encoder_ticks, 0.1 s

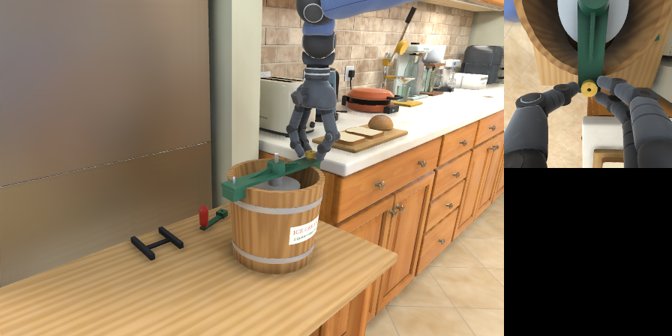R joints 7 127 -23 95 -72 34 118, 473 -852 244, -1 0 -100, 89 -46 -1, 28, tips 0 -27 177, 15 24 178, -15 24 178. Torso joints 491. Base. Camera 290 39 513, 34 -88 -34, -93 -37 2
2123,3488,1787,3133,1228,2439,3395,28,0,-27,177,15,24,178,-15,24,178,491,0,0,2048

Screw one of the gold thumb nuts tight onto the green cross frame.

2108,3515,1759,3139,1283,2463,3128,29,0,-26,176,15,25,178,-15,24,178,493,0,0,2048
